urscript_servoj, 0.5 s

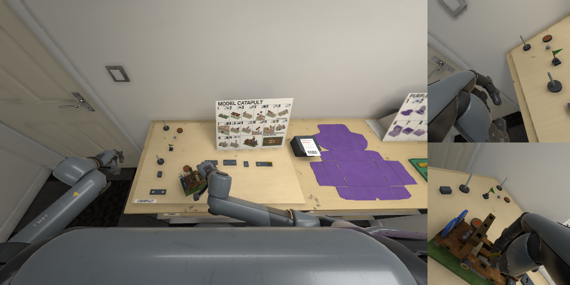R joints 9 28 -71 112 -16 -63 57, 370 46 114, 4 3 -100, 90 44 5, 0, tips 16 40 124, 24 56 125, 6 56 124, -14 43 56. L joints -37 57 -1 127 19 -50 49, 393 422 183, 0 0 -100, -96 -26 0, 10, tips 17 -28 108, 26 -65 109, 6 -44 75, -13 -40 66. Torso joints 871. Base. Head 0 56. Camera 121 1 774, 56 0 -83, 0 -100 0
servoj([0.1512, 0.4928, -1.2412, 1.9604, -0.2754, -1.0948, 0.9988]) # right
rq_move(255) # right
set_thumb([0.016, 0.040, 0.124]) # right
set_index([0.024, 0.056, 0.125]) # right
set_middle([0.006, 0.056, 0.124]) # right
set_ring([-0.014, 0.043, 0.056]) # right
servoj([-0.6374, 0.9876, -0.0121, 2.2198, 0.3309, -0.8690, 0.8476]) # left
rq_move(227) # left
set_thumb([0.017, -0.028, 0.108]) # left
set_index([0.026, -0.065, 0.109]) # left
set_middle([0.006, -0.044, 0.075]) # left
set_ring([-0.013, -0.040, 0.066]) # left
set_torso([0.871])
set_base([0.000, 0.000, 0.0000])
set_head([-0.0014, 0.9759])

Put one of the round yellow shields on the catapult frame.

servoj([0.1385, 0.4823, -1.2463, 1.8882, -0.3023, -1.0256, 1.0242]) # right
set_thumb([0.019, 0.059, 0.116]) # right
set_index([0.023, 0.044, 0.120]) # right
set_middle([0.006, 0.047, 0.120]) # right
set_ring([-0.013, 0.043, 0.056]) # right
servoj([-0.6370, 0.9878, -0.0118, 2.2199, 0.3319, -0.8691, 0.8475]) # left
set_thumb([0.017, -0.027, 0.108]) # left
set_middle([0.006, -0.043, 0.074]) # left
set_ring([-0.013, -0.041, 0.067]) # left
set_base([0.000, 0.000, 0.0003])
